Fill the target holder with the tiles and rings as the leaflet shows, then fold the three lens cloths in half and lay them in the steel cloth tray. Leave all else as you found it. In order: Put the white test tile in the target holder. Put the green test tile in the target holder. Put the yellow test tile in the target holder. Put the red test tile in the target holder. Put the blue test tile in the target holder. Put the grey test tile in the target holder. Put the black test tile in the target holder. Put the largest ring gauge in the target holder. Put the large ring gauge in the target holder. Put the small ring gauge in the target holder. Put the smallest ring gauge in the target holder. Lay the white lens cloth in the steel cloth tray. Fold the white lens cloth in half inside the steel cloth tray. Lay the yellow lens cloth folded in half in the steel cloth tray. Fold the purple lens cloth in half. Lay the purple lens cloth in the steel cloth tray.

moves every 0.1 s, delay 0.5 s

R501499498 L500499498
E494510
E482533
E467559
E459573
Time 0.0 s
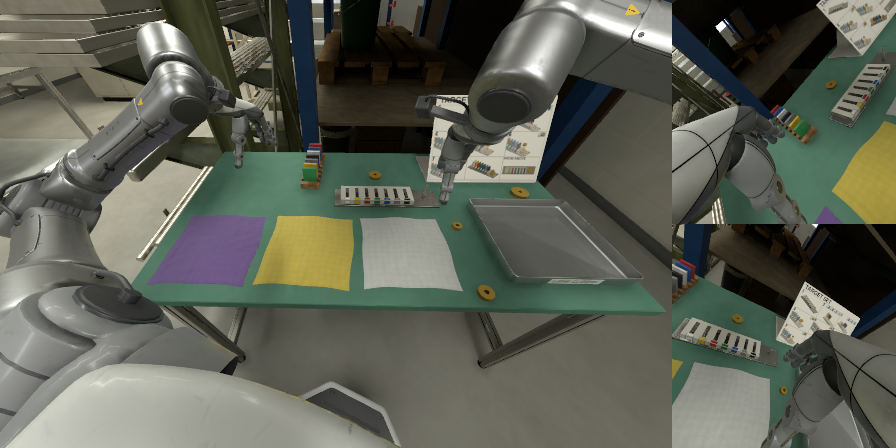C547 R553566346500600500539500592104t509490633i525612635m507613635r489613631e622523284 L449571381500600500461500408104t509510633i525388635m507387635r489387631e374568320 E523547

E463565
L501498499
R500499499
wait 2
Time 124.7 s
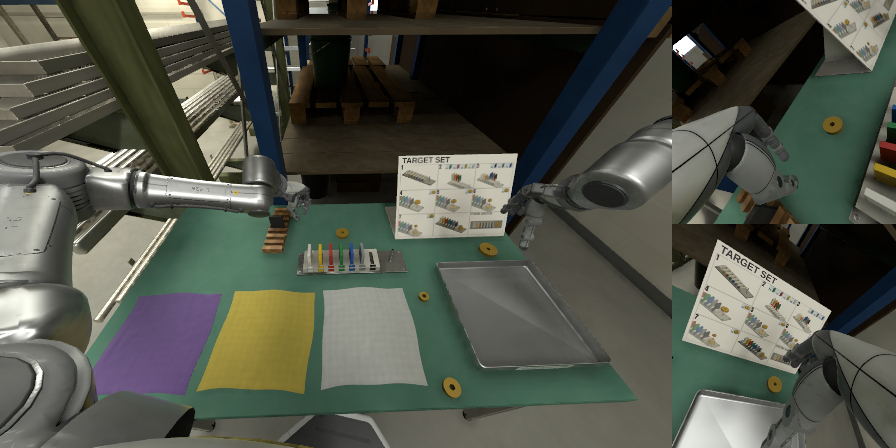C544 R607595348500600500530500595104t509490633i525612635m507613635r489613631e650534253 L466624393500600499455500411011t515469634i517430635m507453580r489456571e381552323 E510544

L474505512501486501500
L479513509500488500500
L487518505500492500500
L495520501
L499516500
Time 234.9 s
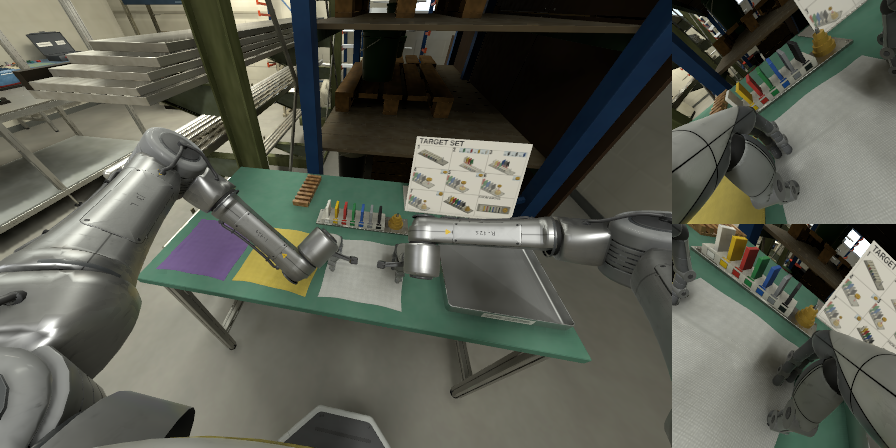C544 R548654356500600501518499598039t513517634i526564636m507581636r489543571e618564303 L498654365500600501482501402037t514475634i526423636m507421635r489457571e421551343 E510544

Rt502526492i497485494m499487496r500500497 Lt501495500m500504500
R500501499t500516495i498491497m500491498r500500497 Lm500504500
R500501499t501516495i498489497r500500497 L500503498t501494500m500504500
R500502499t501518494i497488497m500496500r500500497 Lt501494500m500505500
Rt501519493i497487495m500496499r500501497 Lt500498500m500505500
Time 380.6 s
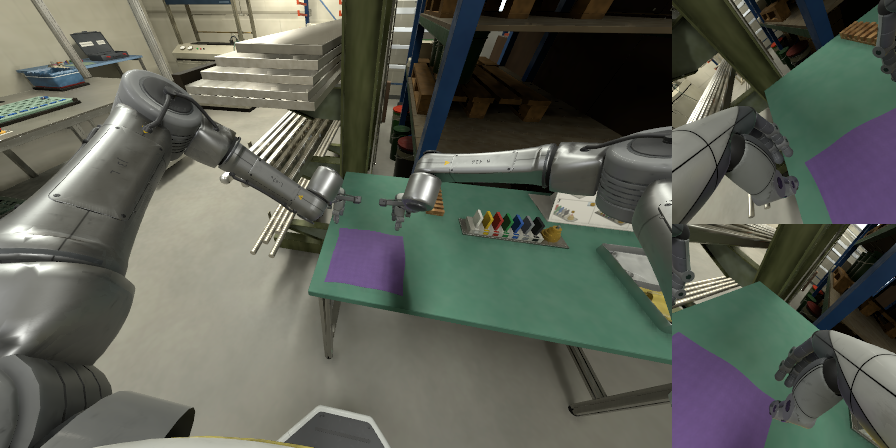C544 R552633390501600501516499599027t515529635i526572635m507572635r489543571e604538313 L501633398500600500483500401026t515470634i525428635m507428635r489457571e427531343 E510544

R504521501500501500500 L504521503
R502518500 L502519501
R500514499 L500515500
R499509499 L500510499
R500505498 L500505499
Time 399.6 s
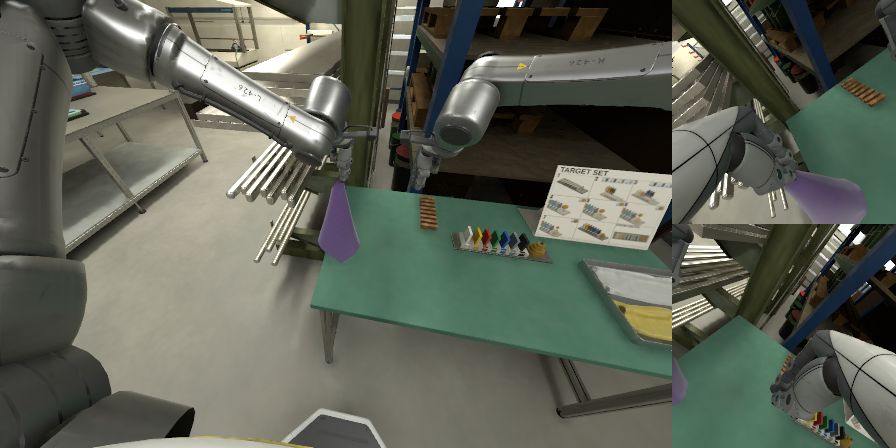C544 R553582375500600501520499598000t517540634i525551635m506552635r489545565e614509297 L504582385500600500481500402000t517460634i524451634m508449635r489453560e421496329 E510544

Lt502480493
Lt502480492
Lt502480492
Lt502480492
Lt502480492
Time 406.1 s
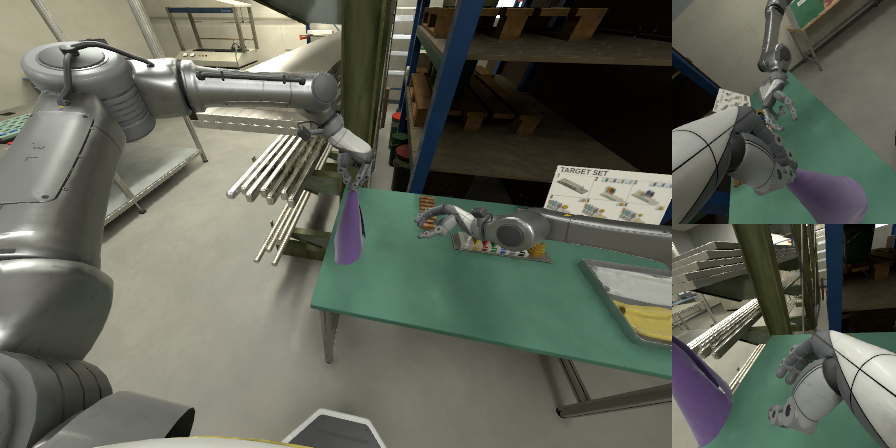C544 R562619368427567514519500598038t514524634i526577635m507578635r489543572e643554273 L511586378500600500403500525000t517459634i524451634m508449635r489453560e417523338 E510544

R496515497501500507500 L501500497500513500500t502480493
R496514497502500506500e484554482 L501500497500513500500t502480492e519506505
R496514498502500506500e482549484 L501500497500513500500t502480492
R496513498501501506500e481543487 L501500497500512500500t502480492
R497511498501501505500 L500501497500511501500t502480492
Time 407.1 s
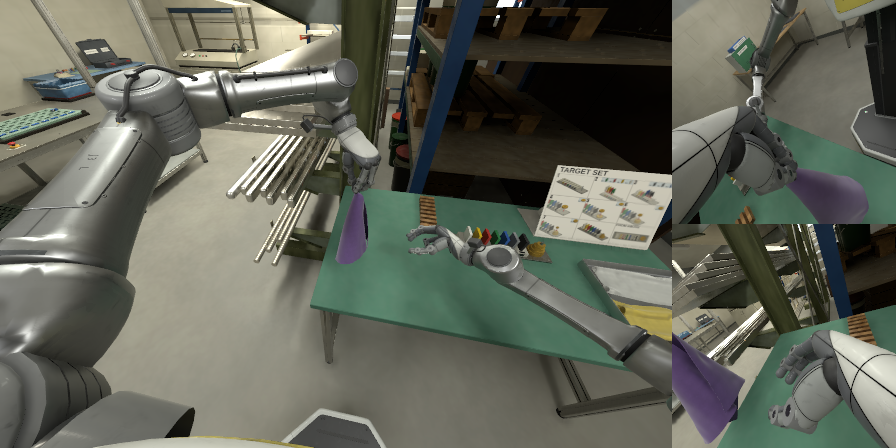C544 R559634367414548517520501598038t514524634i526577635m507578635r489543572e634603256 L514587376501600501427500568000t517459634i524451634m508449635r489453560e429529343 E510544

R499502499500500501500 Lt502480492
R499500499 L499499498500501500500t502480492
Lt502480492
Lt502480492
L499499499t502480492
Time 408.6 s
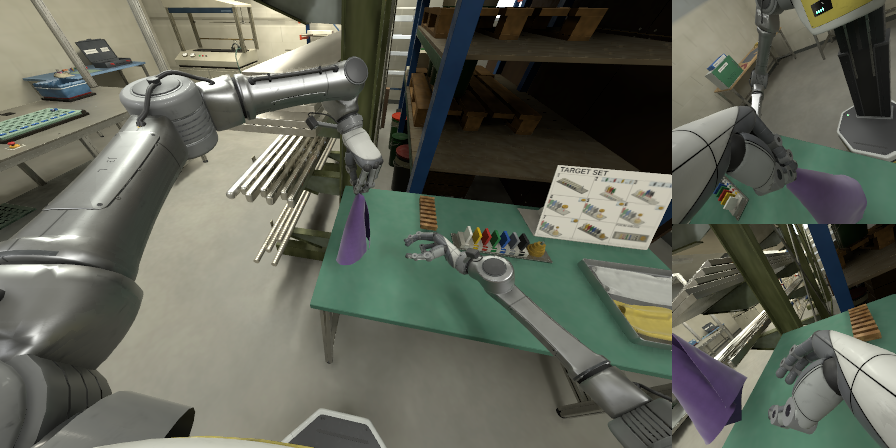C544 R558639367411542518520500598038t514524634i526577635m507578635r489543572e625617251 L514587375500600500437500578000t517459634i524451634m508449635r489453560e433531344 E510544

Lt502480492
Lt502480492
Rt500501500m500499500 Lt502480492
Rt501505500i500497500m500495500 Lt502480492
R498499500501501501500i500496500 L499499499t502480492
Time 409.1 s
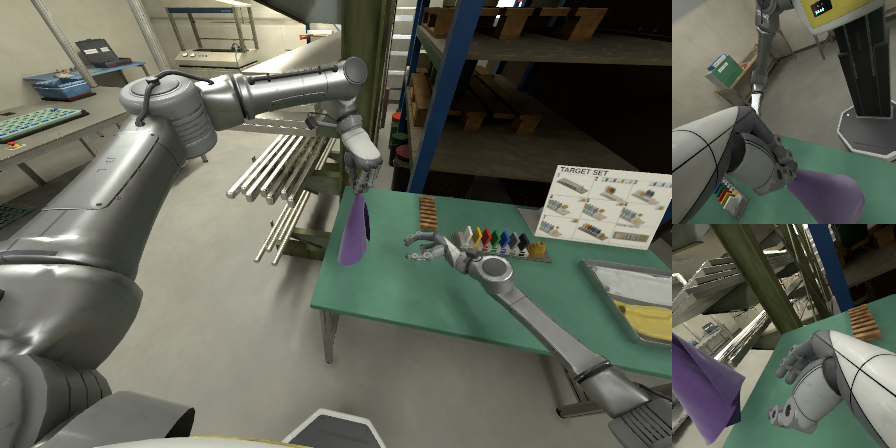C544 R558639367411542518520500598038t514524634i526577635m507578635r489543572e625617251 L514587376500600500437500578000t517459634i524451634m508449635r489453560e433531344 E510544

R497499500501502501500m500496500 L499499500500499500500t502480492
R497499501501503501500i499500500m500499500 L500499501500498500500t502480492
R497498502501503501500t500507499i499497500m500496499r500500498 L500499502500497500500t502480492
R496499502501504502500t500500501i500499500m500499500r500500499 L500499503500496500500t502480492
R495499504502506502500t500504499i500498499m500497499 L501499504500495500500t502480492
R494499504502506503500t500497500i501500500m500502500r500500501 L501500505501495500500t502480492
R494499505502507503500t500498500 L501500505501494500500t502480492
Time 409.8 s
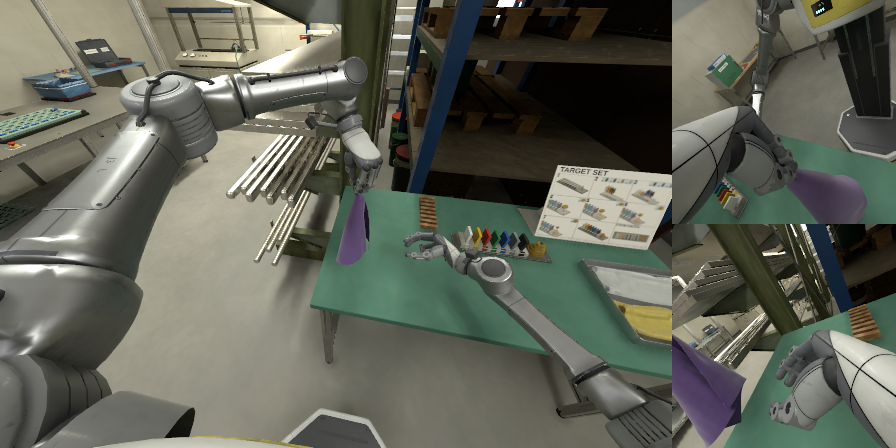C544 R557639367411541520521500598029t515528634i526573635m507573635r489543572e624618250 L514587376500600500437500577000t517459634i524451634m508449635r489453560e433531344 E510544

R494499505502508503500m500502501 L501499506500493500500t502480492
R493499505502508503500e493504503 L501499506500493499500t502480492
R493498505502507503500e492505504 L502499506500493499500t502480492
R493498505502507503500e492505504 L502499506501493500500t502480492
R493498505502508503500e491507504 L502499506501494500500t502480492
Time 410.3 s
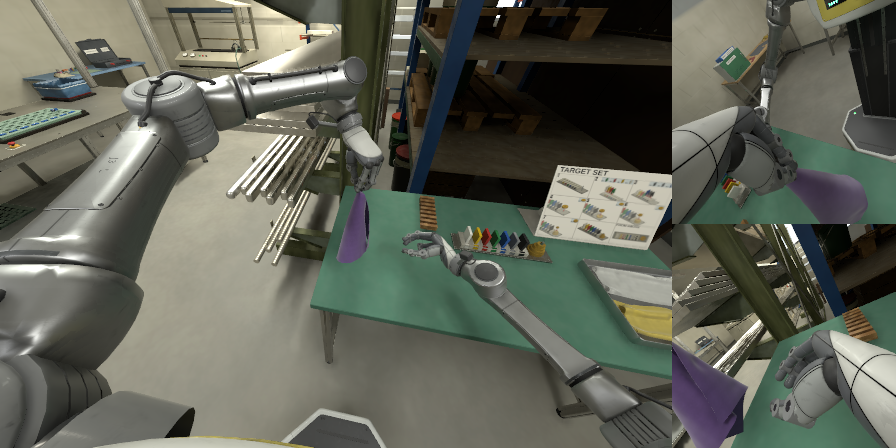C544 R556639370412537529530498595025t515531633i526572635m507571635r489543571e622620250 L515587379500600500431500572000t517459634i524451634m508449635r489453560e434531344 E510544

R492498505503508504500 L502499506500494500500t502480492
R493499505502507504500e470525495 L501499506500493500500t502480492
R493499505502507503500e464527494 L501498506500493500500t502480492
R494499505502508503500e460526494 L501498505501493499500t502481492
R494499505502508503500e459524495 L502499505501493499500t502481492
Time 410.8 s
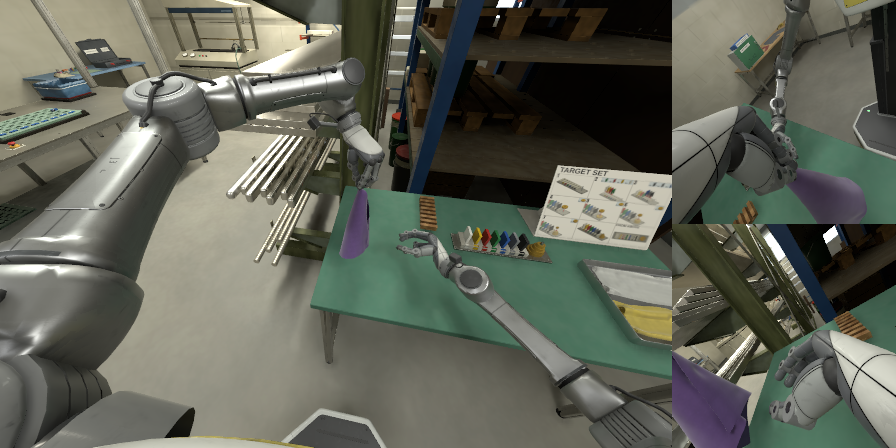C544 R553639374415530543544497590027t515529634i526572635m507572635r489543571e619623251 L517588383500600500422500562000t517459634i524451634m508449635r489453560e435531344 E510544

R494499505502508503500e459521496 L502499506500493500500t502481493
R494499506502508503500e459518498 L502500506500494500500t502480493
R494499506502509503500e460515499 L502500506500494500500t502480493
R493500505502508503500e461512500 L502499506501493500500t502481493
R493499505502507503500e463509501 L502498505501493500500t502481493
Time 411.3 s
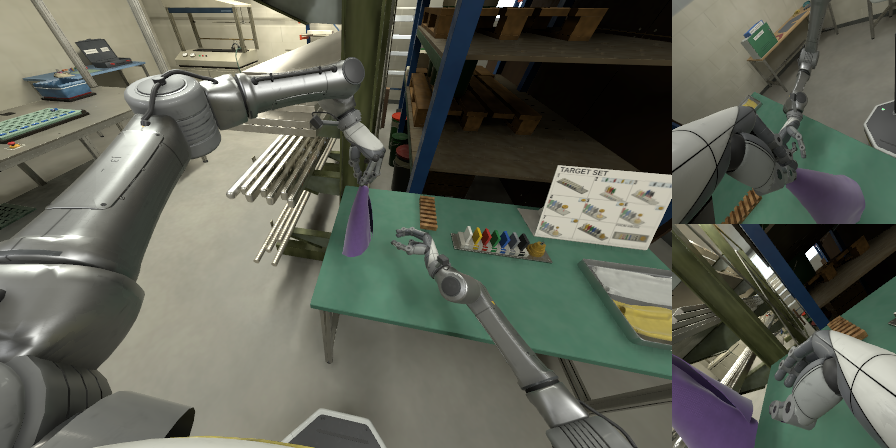C544 R550638378420522555556497583027t515529634i526572635m507572635r489543571e600636246 L518587387500600500414500552000t517459634i524451634m508449635r489453560e435530344 E510544

R494499504502507503500e466507502 L502498504500494500500t502481492
R495499504502507503500e469505502 L502499504500495500500t502481492
R496500504501506502500e473504503 L502499504501495500500t502481493
R496499503501505502500 L502499503501496500500t502481493
R496499502501504502500 L501499502500497500500t502481493
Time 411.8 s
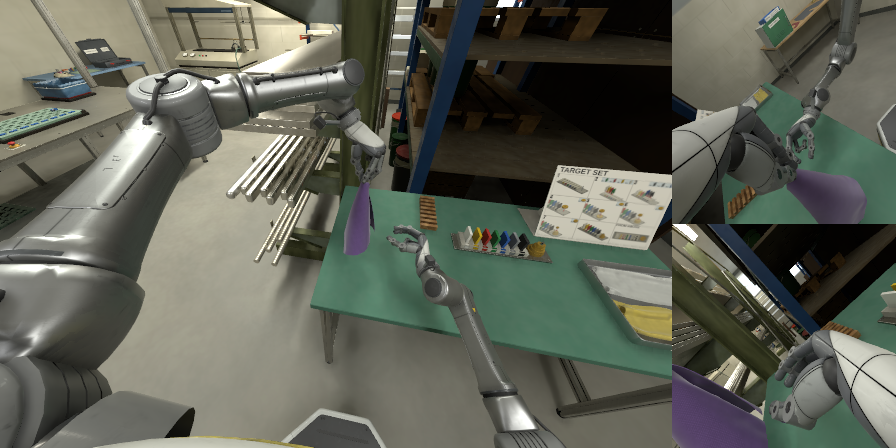C544 R548638381427516566567498575027t515529634i526572635m507572635r489543571e583643245 L520588390500600500409500542000t517459634i524451634m508449635r489453560e436530344 E510544

R497499502501504502500 L501499501500497500500t502481493
R498499501501503501500 L501499501t502481493
R498499501501503501500 L500499501500498499500t502481493
Lt502481493
R499499500 L500499499501499500500t502481493
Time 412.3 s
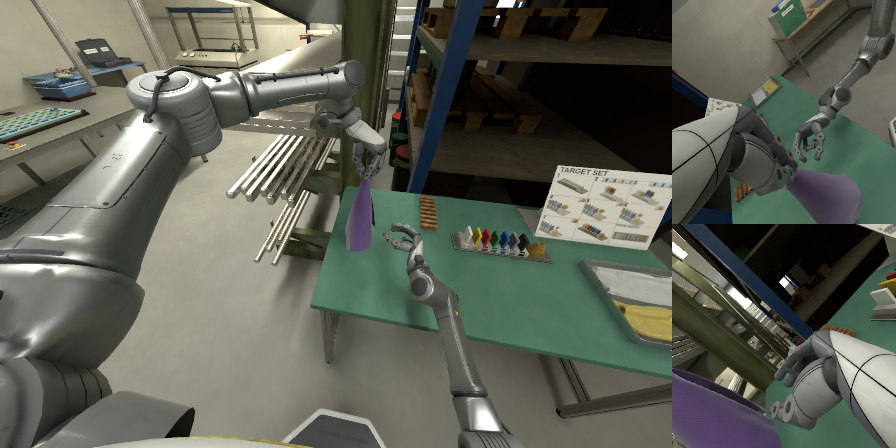C544 R546638385434511575575499566027t515529634i526572635m507572635r489543571e566646245 L521587393499600500405499532000t517459634i524450634m508450635r489453560e437529344 E510544

Lt502481493e506498501
Lt502481493
Lt502481493
Lt502481493
Lt502481493
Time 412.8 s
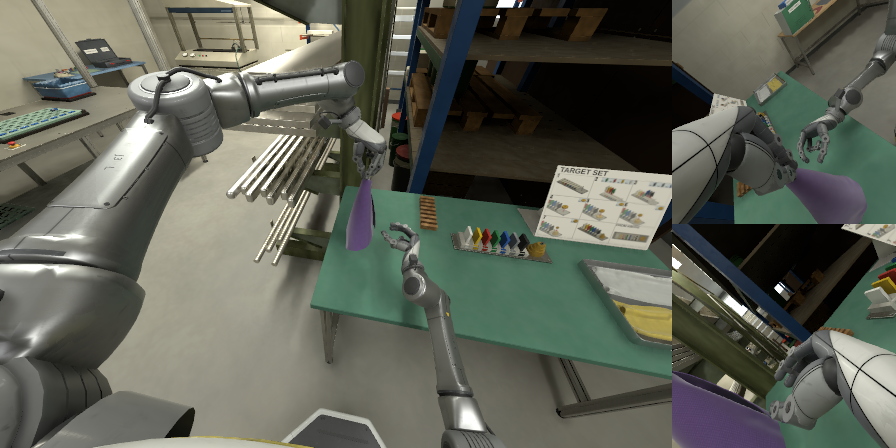C544 R545638386438508578578500563027t515529634i526572635m507572635r489543571e562646245 L522587395500600500404500529000t517459634i524450634m508450635r489453560e437530344 E510544

Lt502481493
Lt502481493
L500499498t502481493
Lt502481493
L500499498t502481493
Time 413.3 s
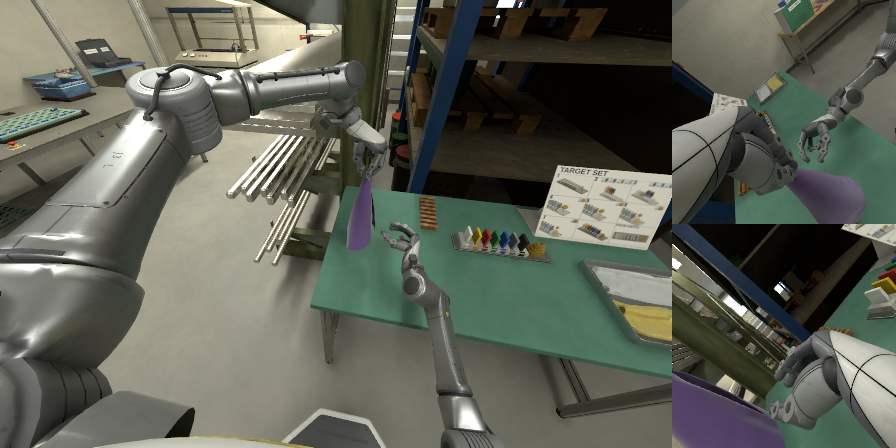C544 R545638386438508578578500563027t515529634i526572635m507572635r489543571e561646245 L522587395500600501404500529000t517459634i524450634m508450635r489453560e437529344 E510544

Lt502481493
Lt502481493
Lt502481493
Lt502481493
Lt502481492
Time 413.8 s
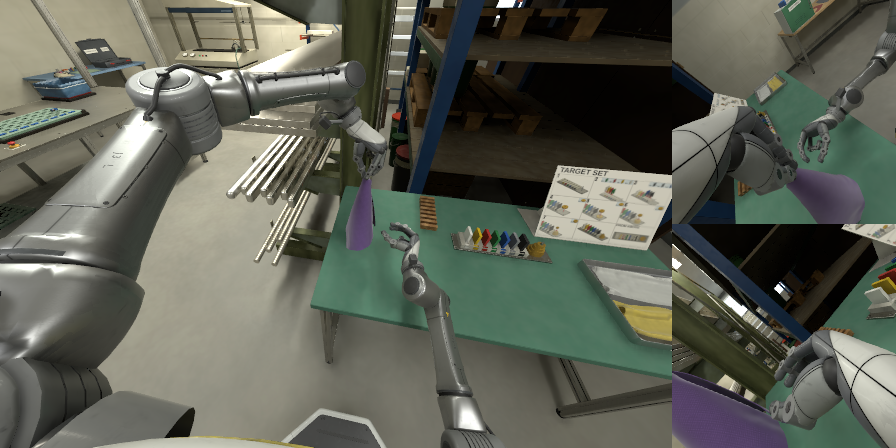C544 R545638386438508578578500563027t515529634i526572635m507572635r489543571e561646245 L522587395500600501404500529000t517459634i524450634m508450635r489453560e437529344 E510544

Lt502481492
Lt502481493
Lt502481493
R499498500 Lt502481493
R497498502 Lt502481493
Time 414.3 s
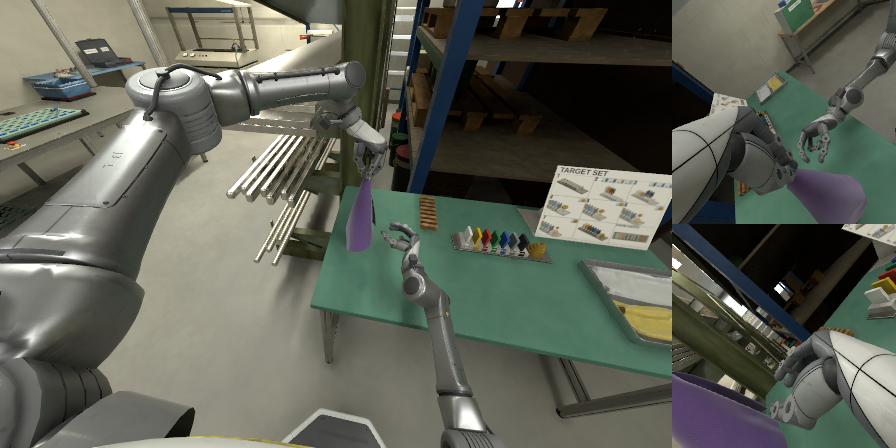C544 R545638386438508578578500563027t515529634i526572635m507572635r489543571e561646245 L522587395500600501404500529000t517459634i524450634m508449635r489453560e437529344 E510544

R495499504 Lt502481493
R495499506 Lt502481493
R494499507 Lt502481493
R494499507 Lt502481493
R495498507 Lt502481493
R495498507e498497510 Lt502481493
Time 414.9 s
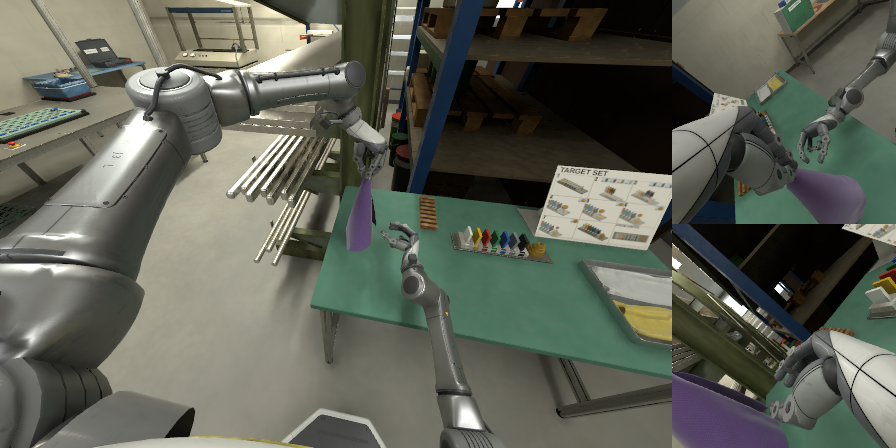C544 R544638387438508578578500563027t515529634i526572635m507572635r489543571e561646247 L522587395500600501404500529000t517459634i524450634m508450635r489453560e437529344 E510544

R495499507e499497510 Lt502481493
R496499507e501497511 Lt502481493
R496498508e502496511 Lt502481493
R496499508e502496511 Lt502481493
R496499507e501496511 Lt502481493
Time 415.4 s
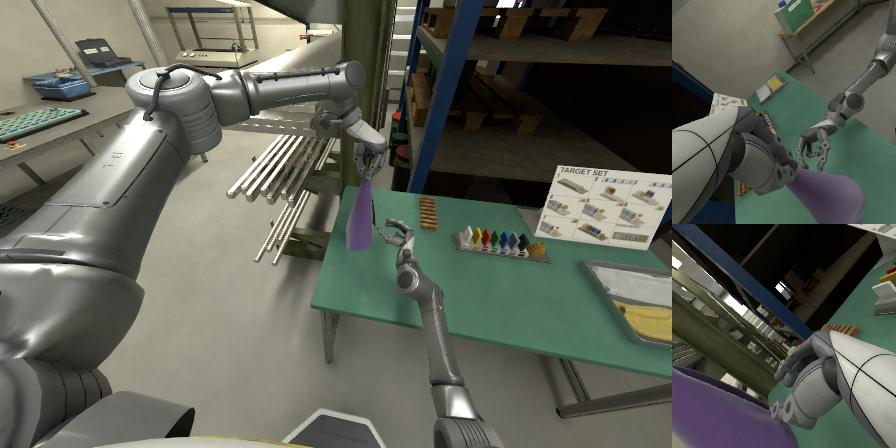C544 R541637391437508578578500563027t515529634i526572635m507572635r489543571e559645251 L522587394500600501404500529000t517459634i524450634m508450635r489453560e437529344 E510544

R497499507e501496511 Lt502481493
R497499508e501496512 Lt502481493
R497499508e502496512 Lt502481493
R497498507e502496511 Lt502481493
R497498506e502496510 Lt502481493
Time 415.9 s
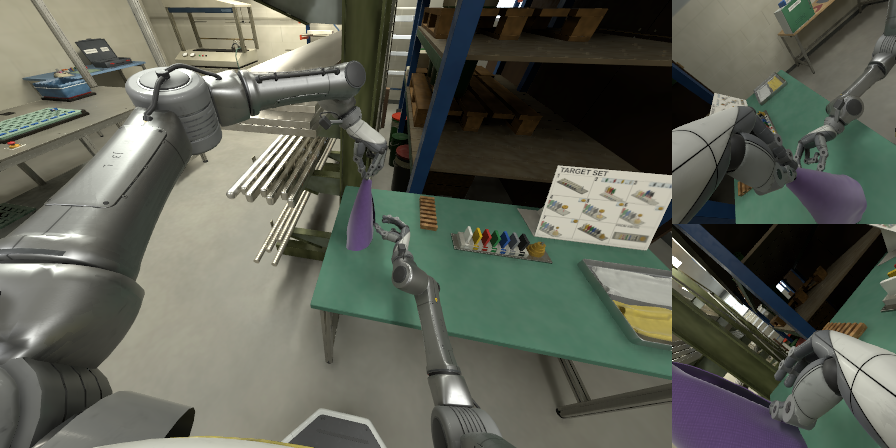C544 R539638396438508578578500563027t515529634i526572635m507572635r489543571e559643255 L522588394500600501404500529000t517459634i524450634m508449635r489453560e437528343 E510544

R498499505e501497509 Lt502481492
R499499503e501497508 Lt502481492
R499499502e501497506 Lt502481493
R499499501500501500500e502498505 Lt502481493
Re502499504 Lt502481493
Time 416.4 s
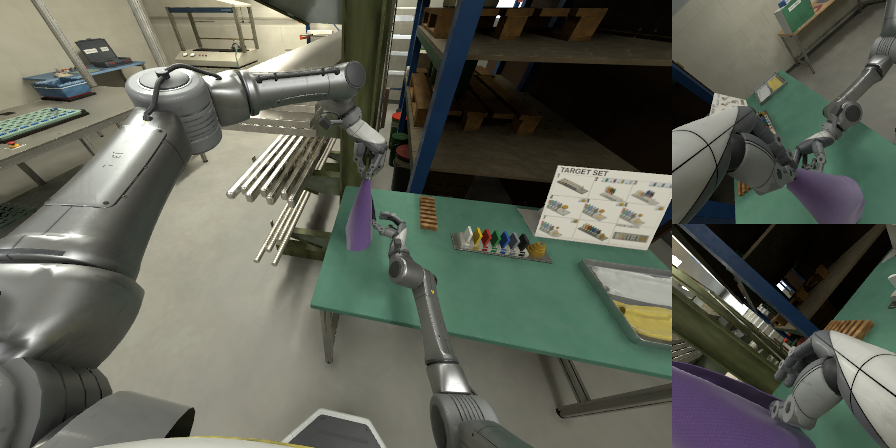C544 R537637400438508578578500563027t515529634i526572635m507572635r489543571e559642260 L522588394500600501404500529000t517459634i524450634m508449635r489453560e437528343 E510544

Lt502481493
Lt502481493
Lt502481493
Lt502481493
Lt502481493
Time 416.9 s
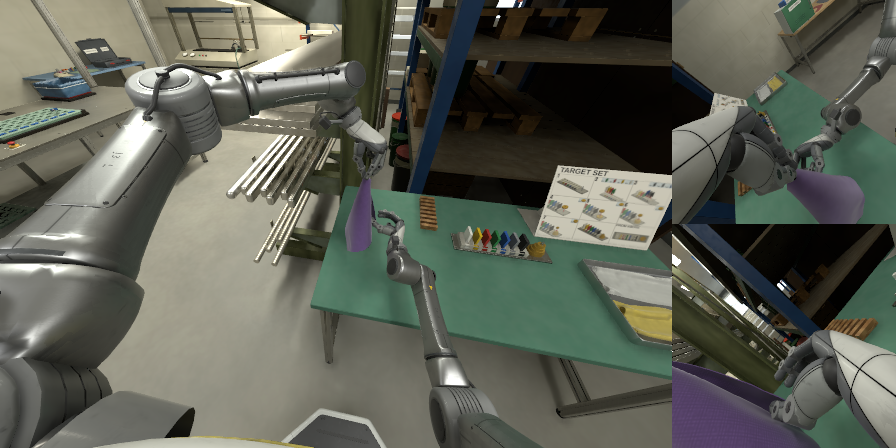C544 R536637402438508578578500562027t515529634i526572635m507572635r489543571e560641262 L522587394500600501404500529000t517459634i524450634m508450635r489453560e437528343 E510544

Lt502481493
Lt502481493
Lt502481493
Lt502481492
Lt502481492
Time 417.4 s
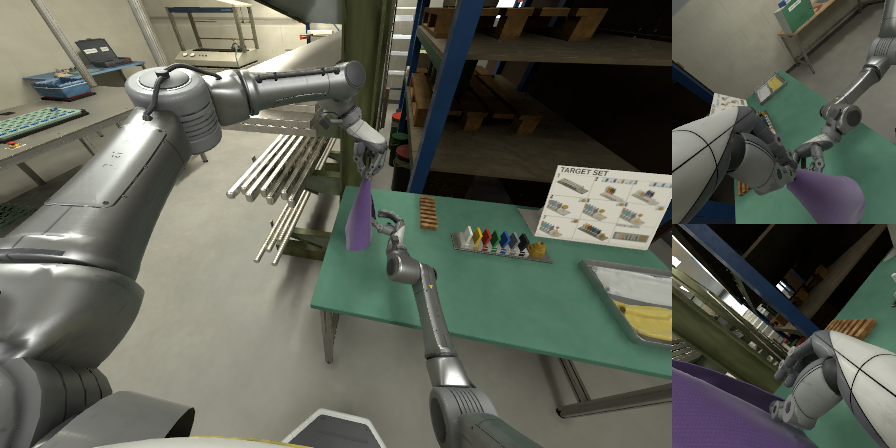C544 R536637402438508578578500562027t515529634i526572635m507572635r489543571e560641262 L522587394500600501404500529000t517459634i524450634m508449635r489453560e437528343 E510544

Lt502481493
Lt502481493
Lt502481493
Lt502481493
Lt502481493
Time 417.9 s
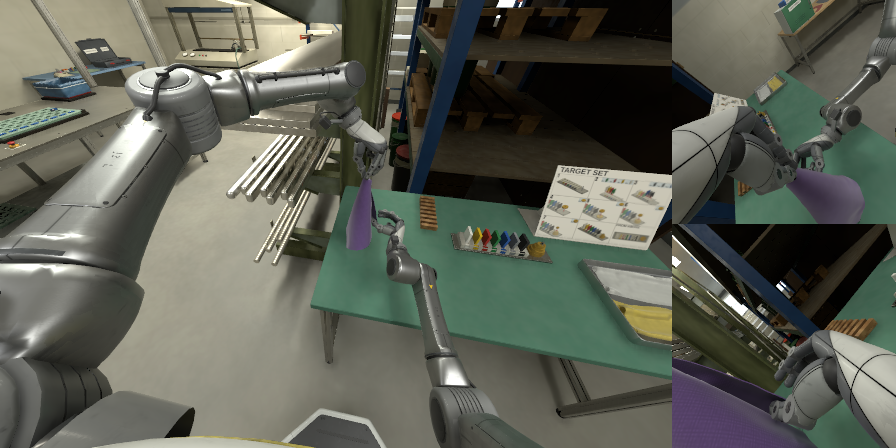C544 R536637402438508578578500562027t515529634i526572635m507572635r489543571e560641262 L522587394500600501404500529000t517459634i524450634m508449635r489453560e437528343 E510544

Lt502481493
Lt502481493
Lt502481493
Lt502481493
Lt502481493
